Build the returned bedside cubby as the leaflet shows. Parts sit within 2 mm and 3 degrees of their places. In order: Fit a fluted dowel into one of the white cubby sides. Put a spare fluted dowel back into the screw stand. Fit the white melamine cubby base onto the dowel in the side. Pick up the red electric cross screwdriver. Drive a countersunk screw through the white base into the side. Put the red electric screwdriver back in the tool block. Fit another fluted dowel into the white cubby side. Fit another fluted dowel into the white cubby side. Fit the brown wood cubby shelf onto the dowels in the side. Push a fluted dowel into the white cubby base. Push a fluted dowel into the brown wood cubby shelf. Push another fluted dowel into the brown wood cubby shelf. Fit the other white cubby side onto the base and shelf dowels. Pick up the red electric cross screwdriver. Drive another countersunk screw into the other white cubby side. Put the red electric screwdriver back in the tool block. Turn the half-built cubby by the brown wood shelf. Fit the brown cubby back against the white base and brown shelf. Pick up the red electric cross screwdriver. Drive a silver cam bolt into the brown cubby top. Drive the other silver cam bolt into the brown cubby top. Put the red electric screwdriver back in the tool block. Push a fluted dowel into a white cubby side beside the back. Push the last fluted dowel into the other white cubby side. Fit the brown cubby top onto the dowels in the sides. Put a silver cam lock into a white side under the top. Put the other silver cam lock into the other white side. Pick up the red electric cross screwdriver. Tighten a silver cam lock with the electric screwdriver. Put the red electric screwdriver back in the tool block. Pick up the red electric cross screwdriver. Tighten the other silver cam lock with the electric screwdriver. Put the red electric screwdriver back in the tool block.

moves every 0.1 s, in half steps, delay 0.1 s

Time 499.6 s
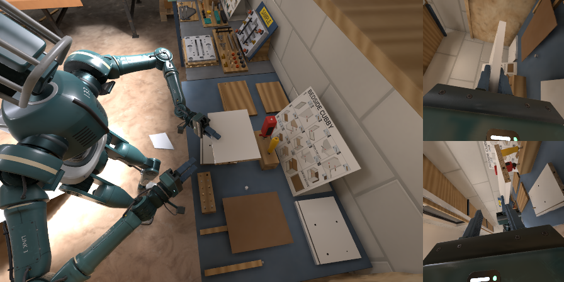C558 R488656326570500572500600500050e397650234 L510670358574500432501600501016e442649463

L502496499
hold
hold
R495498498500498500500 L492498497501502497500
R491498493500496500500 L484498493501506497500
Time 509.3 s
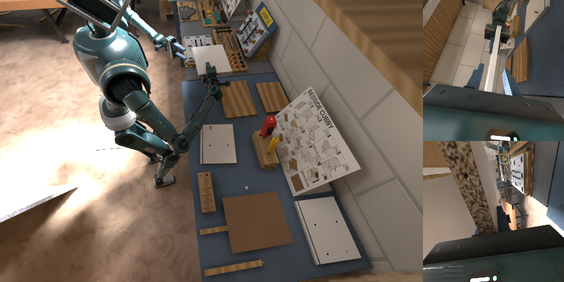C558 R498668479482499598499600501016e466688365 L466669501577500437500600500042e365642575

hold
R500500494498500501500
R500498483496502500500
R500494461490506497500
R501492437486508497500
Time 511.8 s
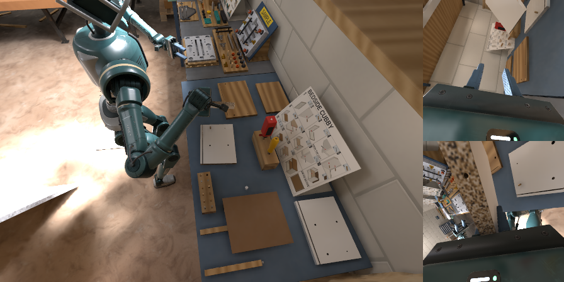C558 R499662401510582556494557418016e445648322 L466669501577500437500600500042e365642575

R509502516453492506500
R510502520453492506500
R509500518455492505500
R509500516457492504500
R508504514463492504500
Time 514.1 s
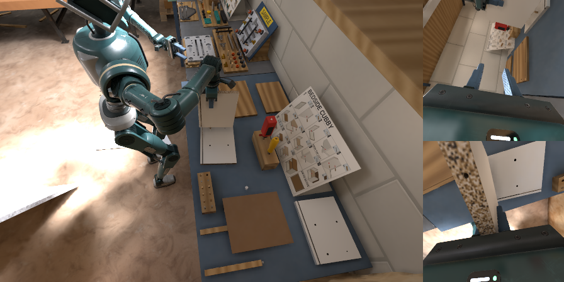C558 R502670408499600501502501400016e471608339 L466669501577500437500600500042e365642575

R505498507
R502500506499498498500
R501502504
R501502502499500498500
R500502500
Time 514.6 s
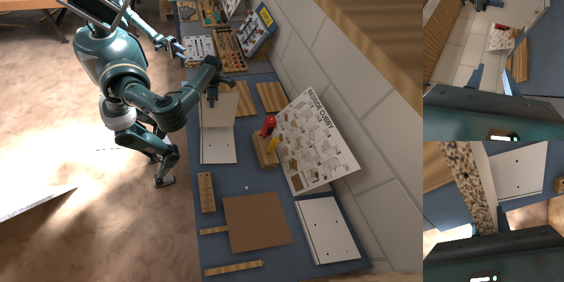C558 R503671409500600501503501400016e472607340 L466669501577500437500600500042e365642575

R500500500
hold
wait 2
R500500500
R500504500
R500510500
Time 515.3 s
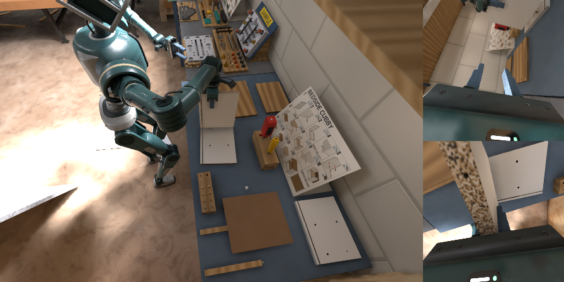C558 R503672409500600501503501400016e472607341 L466669501577500437500600500042e365642575

R500512500
R500508500
R500506500
R500506500
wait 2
R500526500
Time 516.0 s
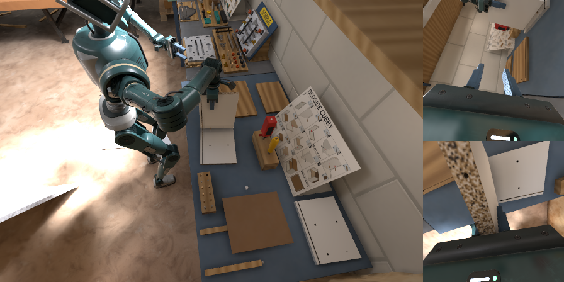C558 R503674409500600501503501400016e472607341 L466669501577500437500600500042e365642575

R499544498
R499540498
R499536498
R499540498
R499546498
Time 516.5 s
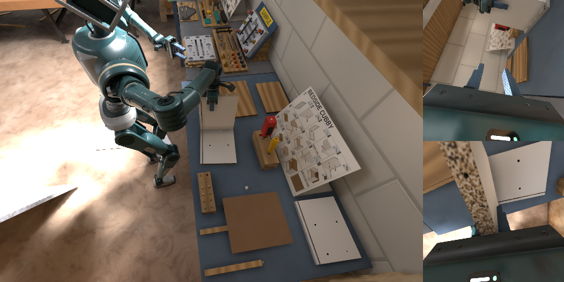C558 R503677409500600501503501400016e473608341 L465669501577499437501600500042e365642575

hold
R499544498500500500500
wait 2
R499548498
R499552498
R499554498
R506502500 L506502500
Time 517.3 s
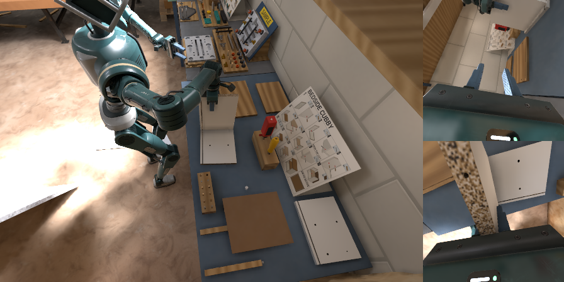C558 R503677409500600500503500400016e473607342 L465669501577499437501600500042e365642575

hold
hold
hold
hold
hold
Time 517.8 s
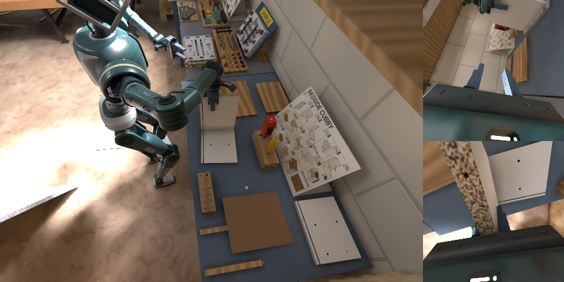C558 R504677409500600501503501400016e473607342 L466669501577500437500600500042e365642575

L500502500
hold
R499500498
R499502498498500501518
R499500498
R499492498
R500468500
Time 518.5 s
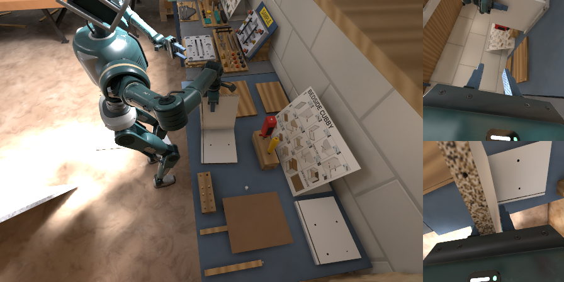C558 R503675409500600501503501400034e473607341 L466669501577500437500600500042e365642575

R501440502
R501418502
R500408500e490478502
R500416500
R500436500
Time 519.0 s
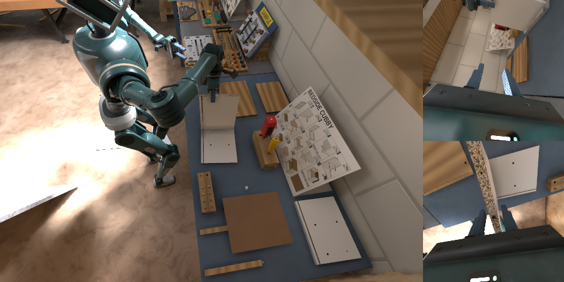C558 R503654409500600501503501400034e470602341 L466669501577500437500600500042e365642575

R501464502
R500488500
hold
hold
R500500500
hold
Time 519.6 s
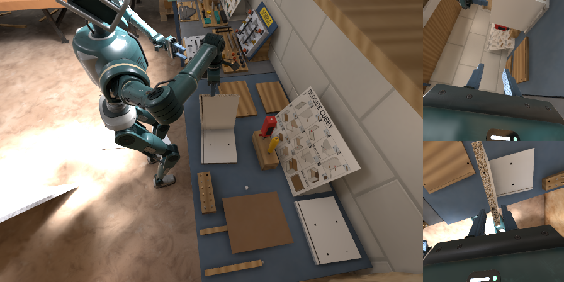C558 R503651409500600500503500400034e469600342 L466670501577500437500600500042e365642575

hold
R500500500500502500500
R499500503503504501500
R499500503507508501500
R498498505510512503500e492502490
R497498508512516504500
R496496510517522504500e484500487
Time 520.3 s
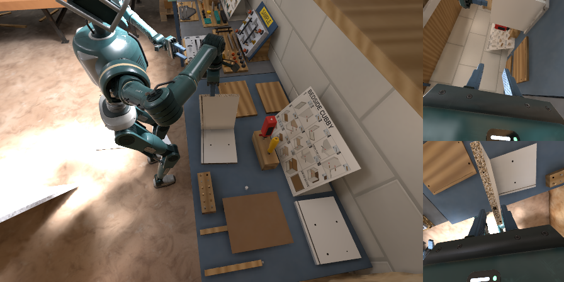C558 R503650410499600506496506400034e468600340 L466669501577500437500600500042e365642575

R496494510521526504500e480504482
R497492514524528507500e480504482
R498490518528532510500e479508480
R497484520531538513500e478512478
R498480522534542515500e477518475
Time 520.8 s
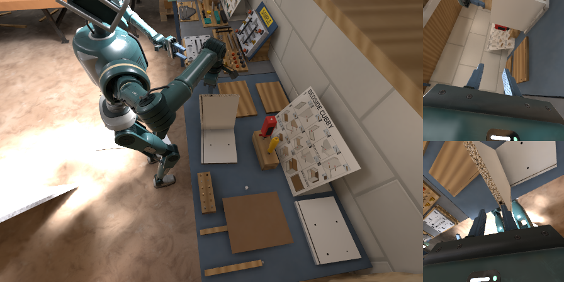C558 R502647415495595531464528411034e463602335 L466670501577500437500600500042e365642575

R501474525537544518500e477520475
R505468528541546522500e475520475
R508462531547548526500e475524475
R511456532549548530500e477530475
R516448530551548536500e480532478
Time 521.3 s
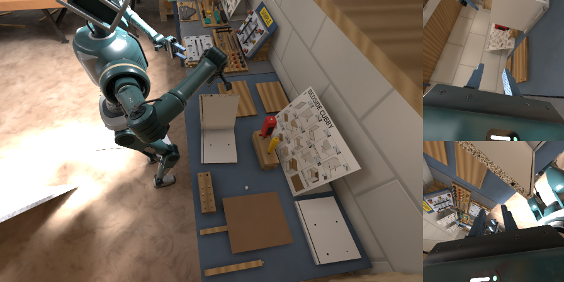C558 R503639421497577564428543445034e456608329 L466669501577500437500600500042e365642575

R522442528555550541500e480538478
R525436525559548545500e486544482
R528430521561544551500e489546483
R534428515562542557500e496546489
R540428510564538563500
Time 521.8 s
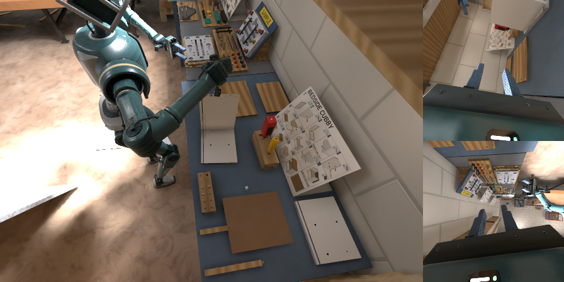C558 R510622428508534594401516502034e453619324 L466669501577500437500600500042e365642575

R543430506565532567500
R548434502567528572500e515546500
R552440501564522576500e519550505
R553448503563516578500e526546511
R555460504562512581500e527536515 Le503494501
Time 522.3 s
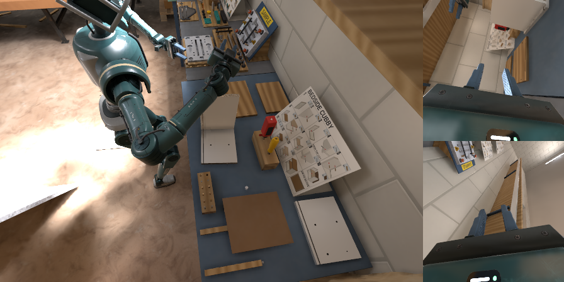C558 R524603428529484594423437512034e457632325 L466669501577500437500600500042e365641575

R556472510561506583500e533532519 Le503498501
R552482518557502583500e539524523
R550494528551500585500
R545506536547498585500
R537516544544496584500
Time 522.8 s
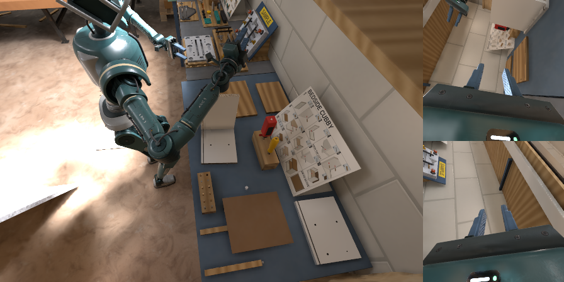C558 R536599433549470582485404475034e467637332 L466670501577500437500600500042e365641575

R531526552539494581500
R523534558532496580500e542486535
R513540559525498578500e540474536
R503542557519500574500e534470532
R497550557514502572500e533468534 Le503496501
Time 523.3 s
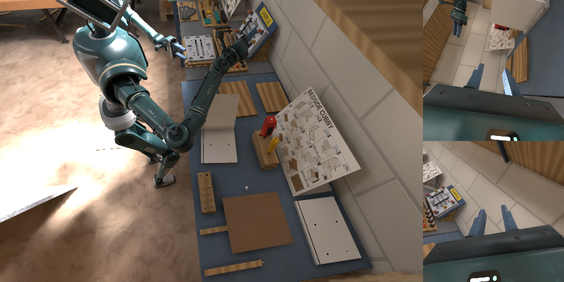C558 R543608448562489577552432448034e478634341 L466670501577500437500600500042e365641575

R490552551510506567500e529462534 Le497504499
R487556542505510562500e523458532
R483552533501514558500e520456529
R481552523497516553500e516454530
R480550514496518549500e511450528
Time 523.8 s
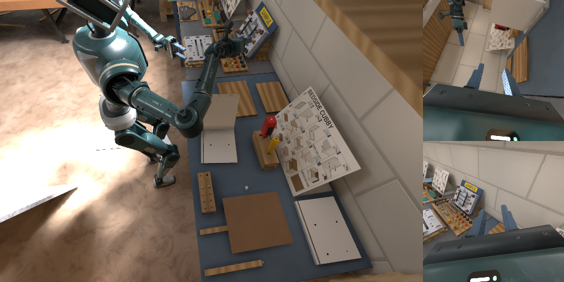C558 R539622460565523572576476439034e484623350 L466669501577500437501600500042e365642575

R482548503494522543500e506448526
R483542494491524538500e504454522
R484538487490526534500e502456521
R486534482490526530500e499456520
R489528477491526525500e496460517
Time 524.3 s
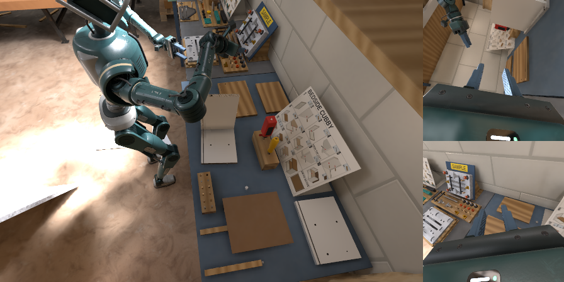C558 R534634459565553555566498425034e485610356 L466670501577500437500600500042e365642575

R490524474491524521500e494464513
R490520474491524516500e494468513
R492514473493522514500e494470511
R493510477494518511500e493474509
R494508479495516509500e494480507
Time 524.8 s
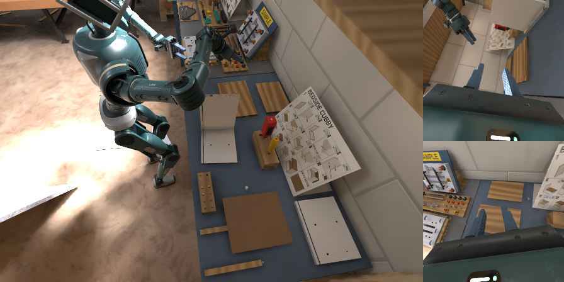C558 R532640452565568535546501411034e483602358 L466670501577500437500600500042e365642575

R496506484494512507500e496484506
R497504488495508504500e498488505
hold
R499502498500502500500
hold
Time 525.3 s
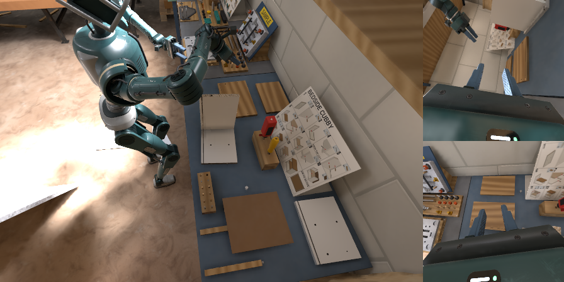C558 R531641449565571528540500408034e483599359 L466670501577500437500600500042e365642575

R500500500
hold
R501500497500500500536
R502500495498498501500
R506504489494492502500
R517508472490482506500
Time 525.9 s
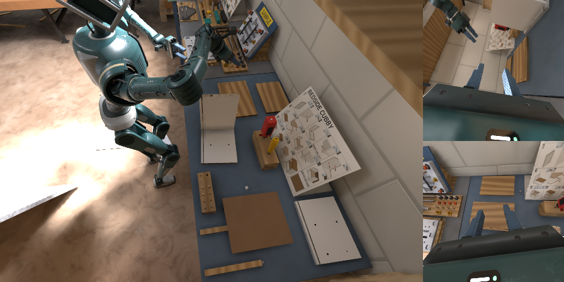C558 R531641448564572529542499409056e482600358 L466670501577500437500600500042e365642575

R528514452485474510500
R538518433479464513500
R542522423474456515500
R546522415472452516500
R547522412470452516500e498514490
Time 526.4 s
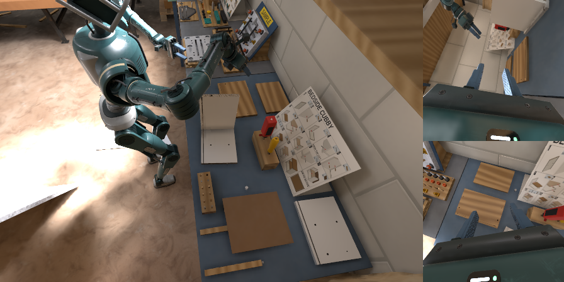C558 R540645433546583532568490427070e480608349 L466670501577500437500600500042e365642575

R546522411470452516500e503506501
R547520412472450516500
R546522411470450516500
R546520411469452514500
R548520410469452514500
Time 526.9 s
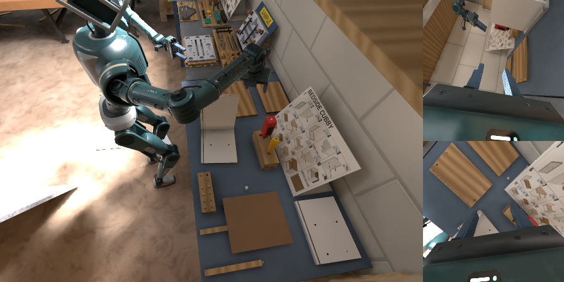C558 R553651409519595523594488468070e483610353 L466670501577500437500600500042e365642575

R548518410469452514500e535496561
R546516415471456514500
R541512424474462510500
R528508446481472507500
R519504467487482505500
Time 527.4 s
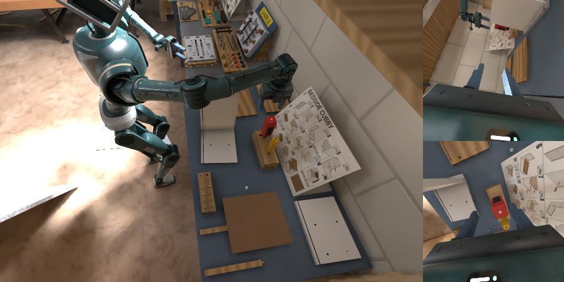C558 R565656387502600504600498509070e492611370 L466670501577500437500600500042e365642575

R509500486
R504500494496498500500
R501500497
hold
hold
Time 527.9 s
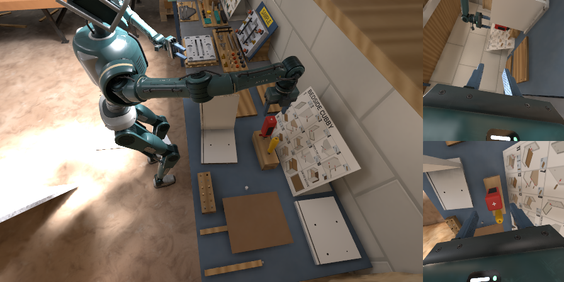C558 R567657384500600500599500515070e493612373 L466670501577500437500600500042e365642575

hold
R500504500
R500508500500498500500
R502518499
R502530499500496500500
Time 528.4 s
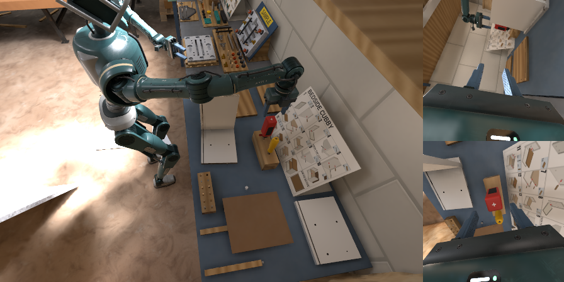C558 R567659384500600500599500516070e493613373 L466670501577500437500600500042e365642575

R502540499498496501500
R502546499
R500554500
R499558498
R499560498500498500500e503518492
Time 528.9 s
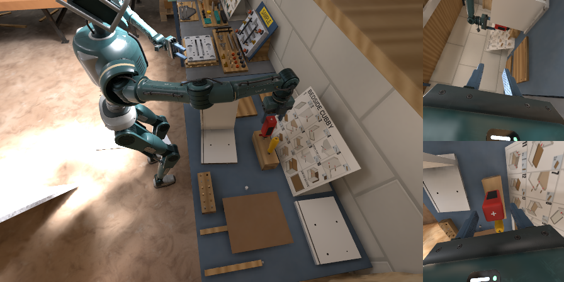C558 R567673384500600499598500518070e494619370 L466670501577500437500600500042e365642575

R501558497
R500552500
R500544500500500500460
R500528500500500500460
R500514500500500500460
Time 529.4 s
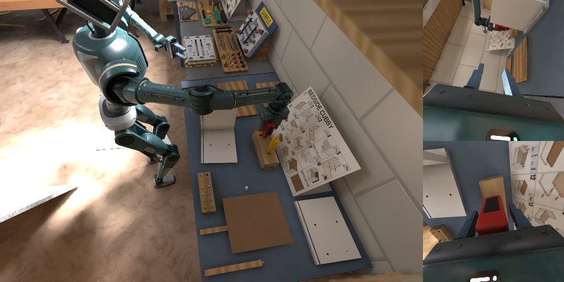C558 R567684384499600499598501518057e494623369 L466670501577500437500600500042e365642575

R500504500500500500463
hold
hold
hold
R499496498
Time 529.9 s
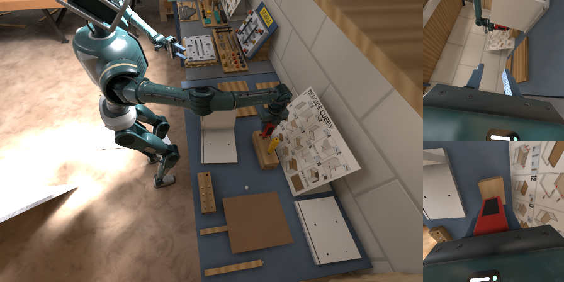C558 R567685384500600499598500518042e494624369 L466670501577500437500600500042e365642575

R500490500
R498472501
R498452501
R500436500
R501430502
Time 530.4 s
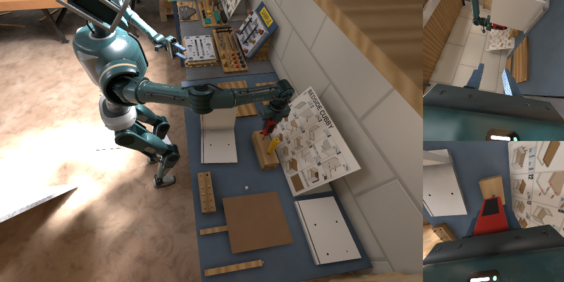C558 R567677383499600499598501518042e494620369 L466670501577500437500600500042e365642575

R501428504
R501432502
R500446500e501474519
R498460501
R498476501
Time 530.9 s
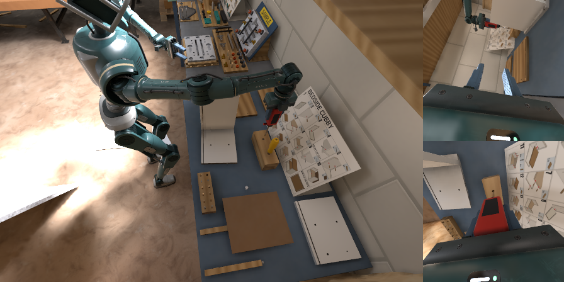C558 R567661384499600499598501518042e494614373 L466670501577500437500600500042e365642575

hold
hold
hold
R500498500 B499499495
B495495482
B490489464
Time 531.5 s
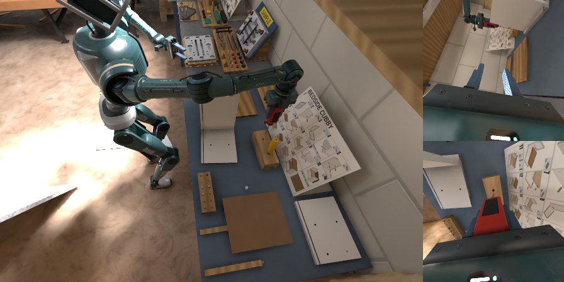C558 R566660380499600498599501516042e492613371 L467670499576500435500600500042e367642574

R500498494502502499500 B486485449
B484483441
B484483441
B485485447
B489489461
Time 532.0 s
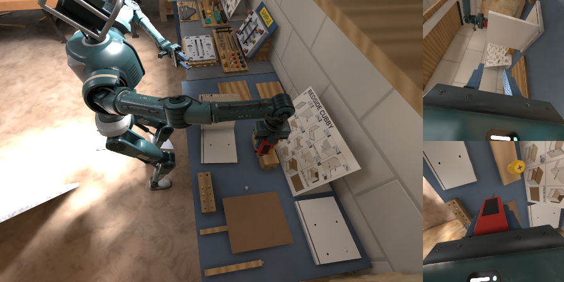C558 R545660333499600500600501495042e471614340 L472670470561500421500600500042e390642565

B494494479
hold
hold
R499498503
hold
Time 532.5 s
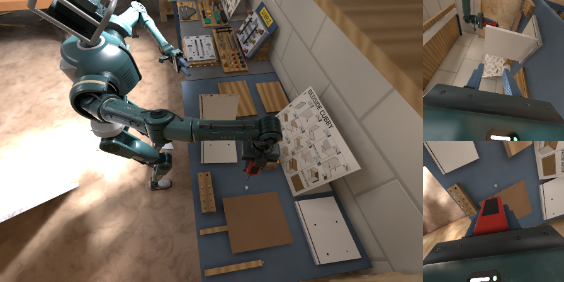C558 R540660326499600499600501492042e466613335 L472670465558500419500600500042e394642563

hold
hold
hold
R494498500
R484498502500498500500
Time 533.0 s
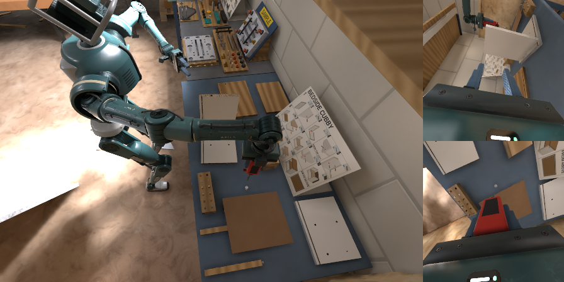C558 R539660326499600499600501492042e465613334 L472670465558500419500600500042e394642563

R461500505500494500500
R436500508500490500500
R414500511503486501500
R397502513503484501500
R390502516501482502500e410516426
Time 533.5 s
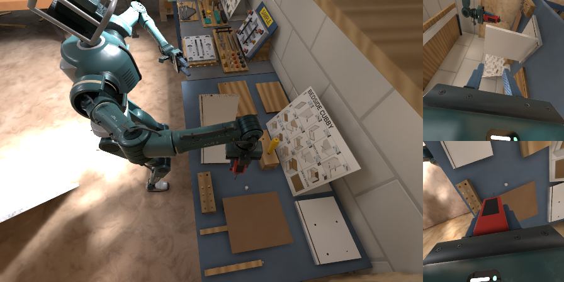C558 R518661327500600499600500503042e448613314 L472670465558500419500600500042e394642563

R390500516501482502500e413522438
R394502514501482502500e417528449
R402506513501484502500
R423514511501488502500
R445520507501492502500
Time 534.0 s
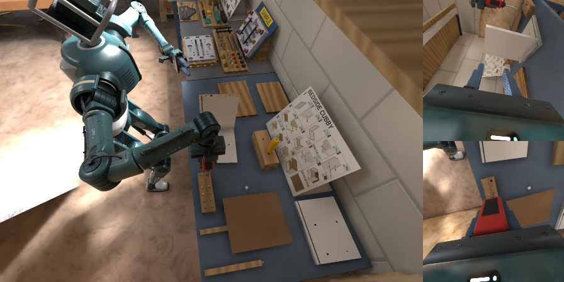C558 R495662330501600498599499516042e427621301 L472670465558500419500600500042e394642563

R469524504501494502500
R487522501
R498512501
R500502500
hold
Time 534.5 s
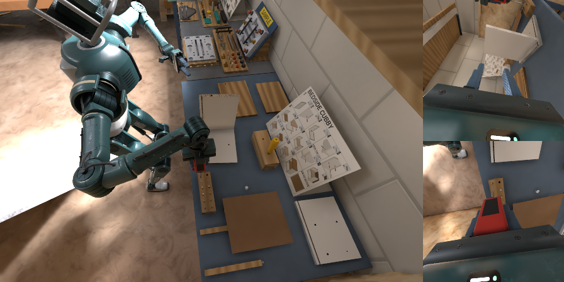C558 R491667330500600499598500519042e424625299 L472670465558500419500600500042e394642563

R500498500
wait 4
R499498503
hold
hold
hold
R500498500
R501500497
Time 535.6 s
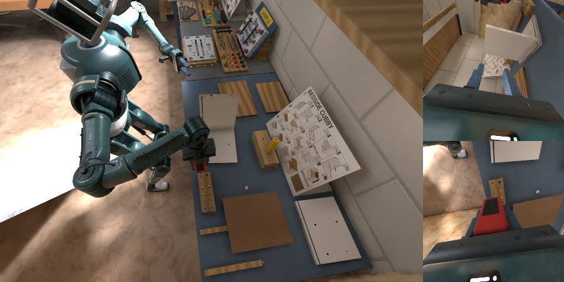C558 R491667331500600499598500519042e424625299 L472670465558500419500600500042e394642563

R501504497
R500510496
R499516498
R499522498
R500520500
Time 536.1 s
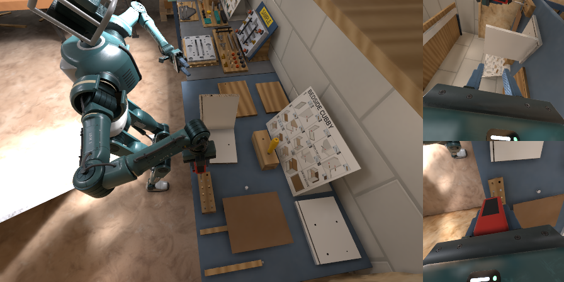C558 R491671330500600498598500519042e424626299 L472670465558500419500600500042e394642563

R498516501
hold
R500500500
hold
hold
R500502500
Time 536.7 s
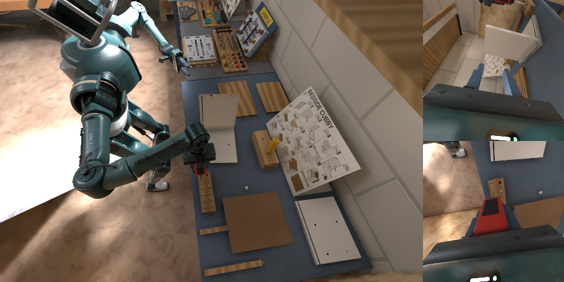C558 R491673330500600499598500519042e423626299 L472670465558500419500600500042e394642563

R500506500
R500508500
R498510501
hold
hold
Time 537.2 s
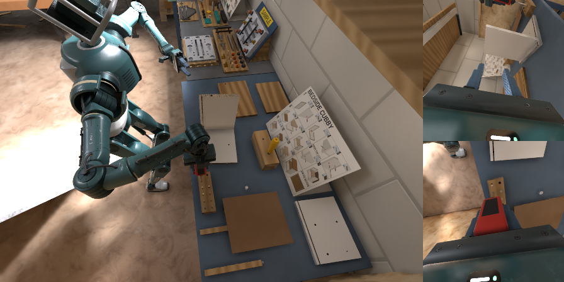C558 R491675330501600498598500519042e423627299 L472670465558500419500600500042e394642563

hold
hold
R500500500
R500492500
R500472500
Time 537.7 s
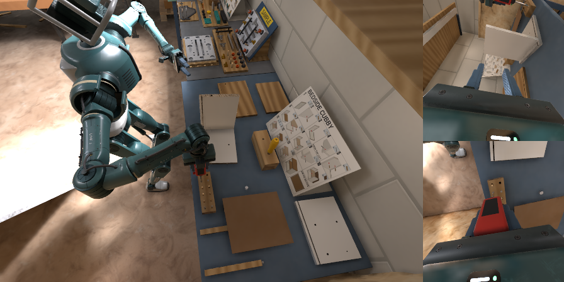C558 R491675330500600498598500519042e423627299 L472670465558500419500600500042e394642563

R500452500
R500442500
R500444500
R501460502
R503478501
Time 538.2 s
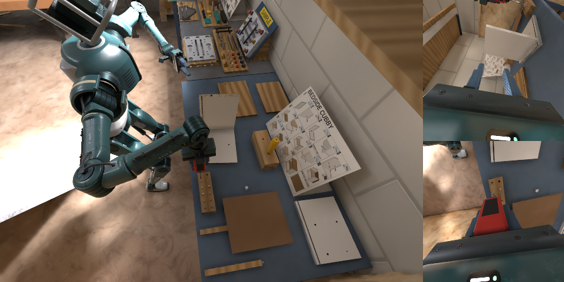C558 R491663330500600499598500519042e424624299 L472670465558500419500600500042e394642563

hold
R500496500
hold
hold
R500492500
R500482500
